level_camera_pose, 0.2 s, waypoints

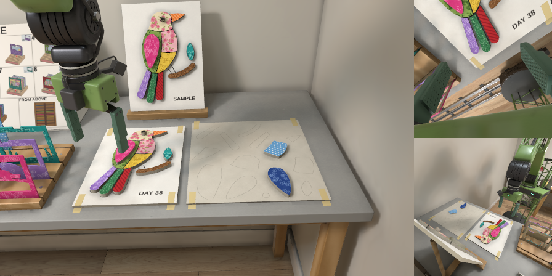R -234 374 564, 0 100 1, 91 0 -41, 104. Camera 503, -2 56 83, 100 4 0
R442594391500600501591500459104

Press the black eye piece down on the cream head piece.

R440589384500600500591500459104
